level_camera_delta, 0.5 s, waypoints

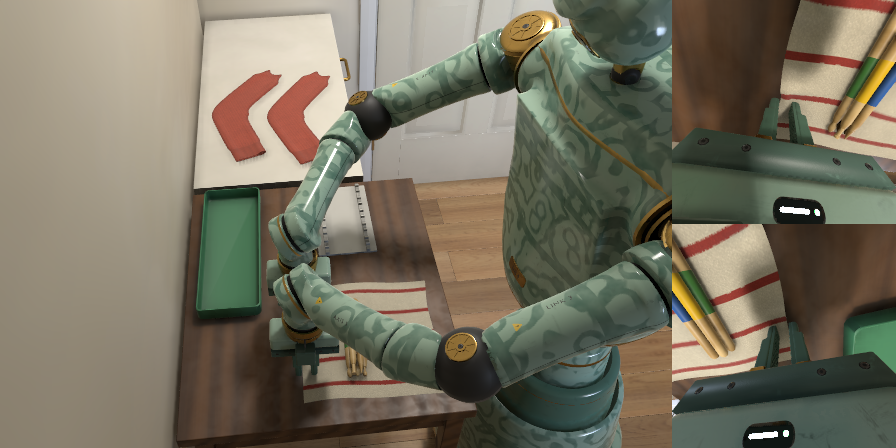R -74 993 750, 1 100 0, -100 1 -6, 15. L -62 992 623, -1 100 1, 100 1 7, 16. Base. Camera 1006, -1 71 70, 100 1 0

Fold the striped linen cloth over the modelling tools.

R506504501499500500490 L506505500500500500487 B500500500
